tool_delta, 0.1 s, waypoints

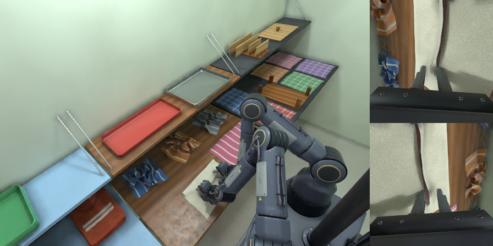R 78 988 624, -48 75 46, -54 -66 52, 24. L -18 988 525, -48 74 47, 53 67 -52, 24. Base. Camera 1013, -7 69 73, 100 10 0

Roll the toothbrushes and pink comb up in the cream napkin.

R500507506500500500501 L500493506501500500501 B500500500
